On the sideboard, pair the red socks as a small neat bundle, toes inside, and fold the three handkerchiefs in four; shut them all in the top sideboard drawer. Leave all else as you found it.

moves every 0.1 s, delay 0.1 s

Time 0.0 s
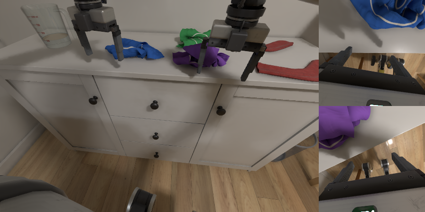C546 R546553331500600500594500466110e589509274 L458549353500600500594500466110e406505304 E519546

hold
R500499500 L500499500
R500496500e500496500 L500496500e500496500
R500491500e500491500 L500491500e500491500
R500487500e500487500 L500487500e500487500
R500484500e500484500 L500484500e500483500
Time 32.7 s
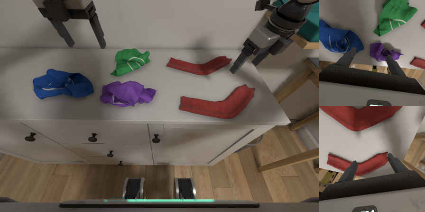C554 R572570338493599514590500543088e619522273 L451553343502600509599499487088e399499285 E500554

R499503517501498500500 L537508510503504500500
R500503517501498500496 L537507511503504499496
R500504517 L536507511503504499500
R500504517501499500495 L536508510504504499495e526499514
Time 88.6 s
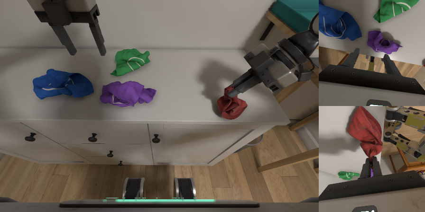C554 R553574313444582496508500400008e626518257 L454551330500600500600500497070e399498284 E500554

R509504501499499511500
R510504501499499511500
R510504501498499511500
R509505501498498511500
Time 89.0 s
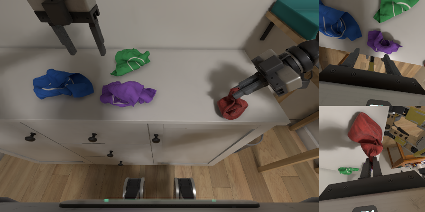C554 R557575313431572494509500400008e628522253 L454551330500600500600500497070e399498284 E500554

R509505501499498511500
R508505501499499511500
R507505501499499510500
R506506501499498510500
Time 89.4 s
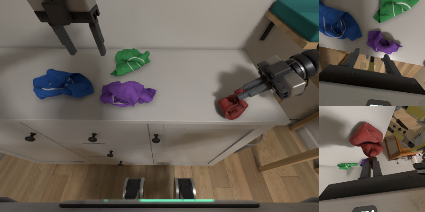C554 R561577313420559491511500401008e628525253 L454551330500600500600500497070e399498284 E500554

R506506501499498510500
R507507501498499510500
R506506501498499509500e498511505 Le500500500
R504504500499499505500
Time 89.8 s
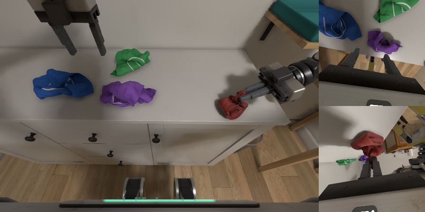C554 R564580314412546489513500401008e628527255 L454551330500600500600500497070e399498284 E500554

R501501500500499502500
hold
R500501500
hold
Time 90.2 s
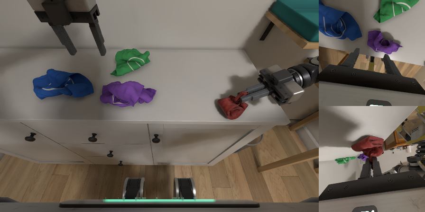C554 R565581314410542487514500401008e627529256 L454551330500600500600500497070e399498284 E500554

R502502500
R504504500
R504505500
R504505500
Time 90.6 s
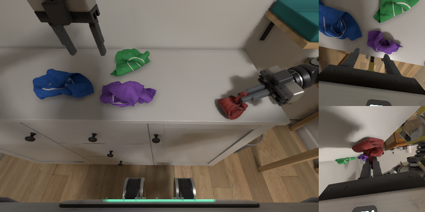C554 R566582314410542487514500401008e627529256 L454551330500600500600500497070e399498284 E500554

R504505500
R504504500
R502503500
R501501500
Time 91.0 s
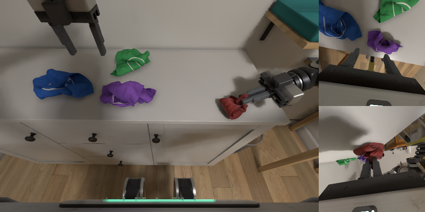C554 R568584314410542487514500401008e627530256 L454551330500600500600500497070e399498284 E500554

hold
hold
R500500500500500500510
hold
hold
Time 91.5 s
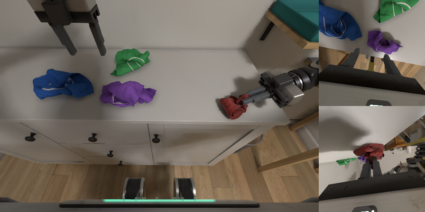C554 R568584314410542487514500401016e627530256 L454551330500600500600500497070e399498284 E500554

hold
R500500500500500500517
hold
R500500500500500500518
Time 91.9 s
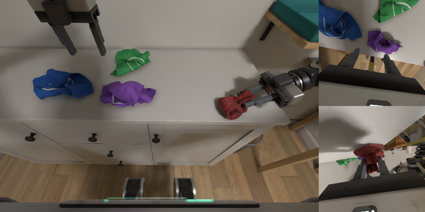C554 R568584314410542487514500401035e627530256 L454551330500600500600500497070e399498284 E500554

hold
R500500500500500500517
hold
hold
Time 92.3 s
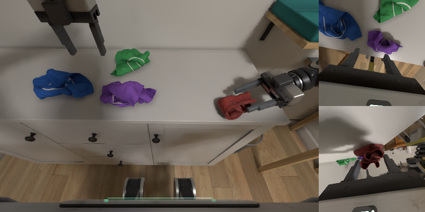C554 R568584314410542487514500401070e627530256 L454551330500600500600500497070e399498284 E500554

hold
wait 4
R503488501501498495503
R506476502502496491505
R507470502502495490500
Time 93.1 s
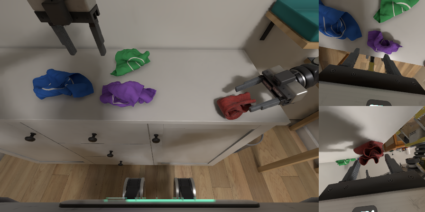C554 R569581314412546486516500401075e627529256 L454551330500600500600500497070e399498284 E500554

R505472501502495490500 L500501500500500500497
R496480501504492489500 L496503502500504500500
R486489500506489489497 L492505504500508500497
R480493500506488490500 L490506506500510500500
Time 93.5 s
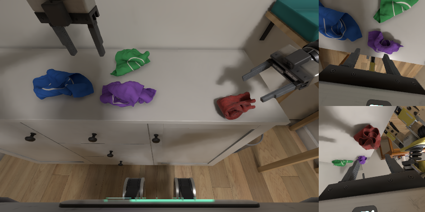C554 R569571315423560480526502404073e627525256 L453552330500600500600500493064e398498284 E500554

R480493500506488490497 L490507506500510500500
R481493499506488490500e492486516 L490507505500510500500
R480494499506488490500e491487517 L490507505500510500495
R480494500507488490500e489487519 L490506505500510500500
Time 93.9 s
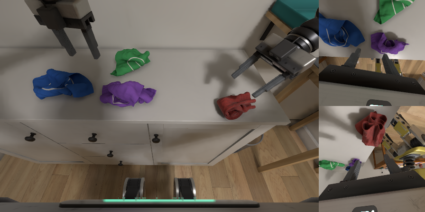C554 R560568315437573473543505410069e624521263 L449555333500600500598500478059e397501284 E500554

R480494500507488490497 L490506505500510500497
R481493499507488489500 L490507505500510500500
R481493499506488489497 L490507505500510500497
R480493500506487490500 L490506505500510500500
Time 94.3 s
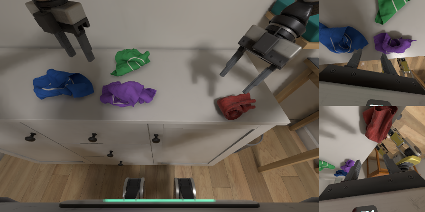C554 R552565314455585471560505420063e620515271 L445558335500600500593500463053e395503283 E500554

R480493500506488490497 L490506505500510500497
R480493499506488490500 L490507506500510500500
R479495499507488490497 L491507505500509500500
R472499498507487493500 L494508504500508500500
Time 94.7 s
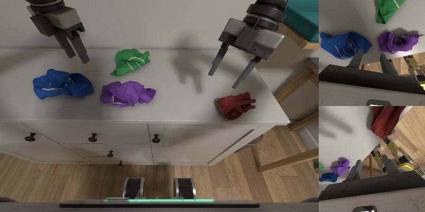C554 R543562314474592473574501433057e612509279 L440561337500600500587500450050e393506283 E500554

R465504497507486496497e474489520 L498509503500507500497
R462508496507485498500e471490520 L499509503500506500500
R462508496508485498496 L499509503501506500500e501500501
R461508496508485498500 L499510503501505500500
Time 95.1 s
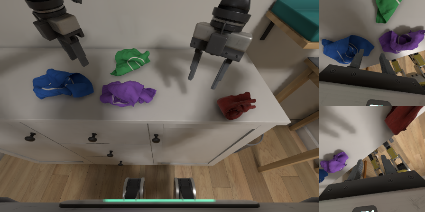C554 R528564313485597479587502450050e600504288 L439564339500600500581500441047e393508283 E500554

R461507496507486497497 L500510503500505500496
R461508496507486497500 L500510503500506500500
R461508496508486498497 L499509503500506500500
R461508496508485498500 L499509503500506500500
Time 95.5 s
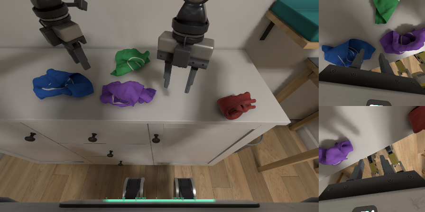C554 R512567311494599487596502470044e585501296 L439569340500600500576500435043e394508284 E500554

R462507496507485498496 L499510503500506500497
R462507496507486498500e458495507 L499510503500506500500
R462508496507487498500 L499508503500505500500
R466514499505489499500 L499505501500503500500
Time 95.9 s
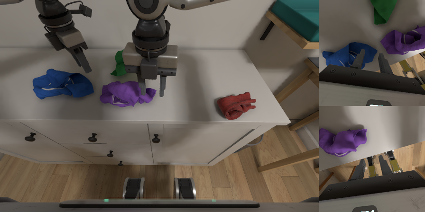C554 R495571310499600497600501492040e568500301 L439573341500600500570500428040e394511285 E500554

R471521501502492500496
R474523502500494500500
R476521502500495500500
R484513502 L500500500
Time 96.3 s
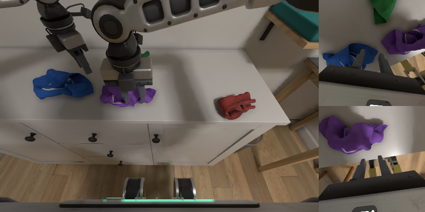C554 R482579310500600500600500504036e553505304 L438574342500600500568500427040e394511285 E500554

R494505501
hold
R501500500
R501500500500499500500
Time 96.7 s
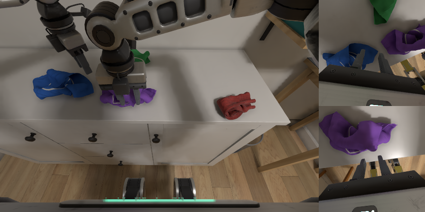C554 R479581311500600500600500505036e549508304 L438574342500600500568500427040e394511285 E500554

hold
R500503501500499500500
R500509503500497500500
R501514504500495500500
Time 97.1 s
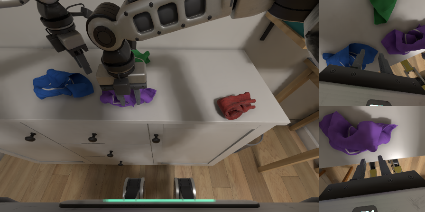C554 R480582311500600500600500507036e549508304 L438574342500600500568500427040e394511285 E500554

R501515505500495500500
R501515505500495500500e498506501
R500515505500494500500
R500511504500495500500
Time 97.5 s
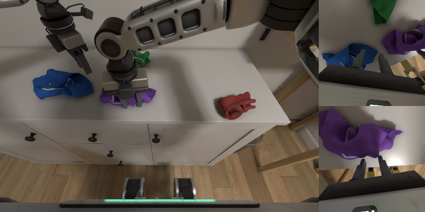C554 R480589313500600500599500515036e548511305 L438574342500600500568500427040e394511285 E500554

hold
R500501500
hold
hold
R500500500500500500490
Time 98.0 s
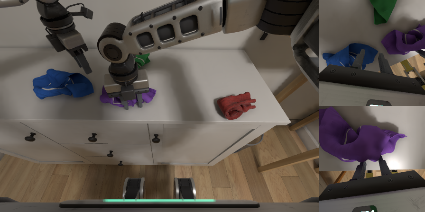C554 R480591314500600500598500518036e548513305 L438573342500600500568500427040e394511285 E500554

R500500500500500500490
R500500500500500500497
hold
hold
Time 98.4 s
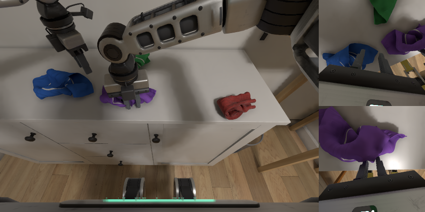C554 R480591314500600500598500518023e548513305 L438573342500600500568500427040e394511285 E500554

hold
R500500500500500500490
hold
R500500500500500500497
hold
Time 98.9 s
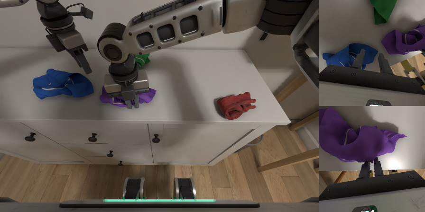C554 R480591314500600500598500518013e548513305 L438573342500600500568500427040e394511285 E500554

R500500500500500500495
R500500500500500500495
hold
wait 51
R502491499
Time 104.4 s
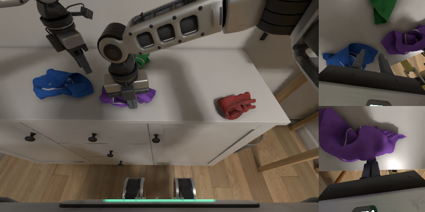C554 R480591314500600500598500518002e548513305 L438573342500600500568500427040e394511285 E500554

R505481498
R506477498
R507478499
R509481501500501500500
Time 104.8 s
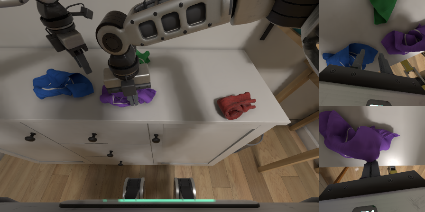C554 R482585313500600500598500518002e551510305 L438573342500600500568500427040e394511285 E500554

R512484504
R513486505500501500500
R513485505500501500500
R513485505500501500500e513490497
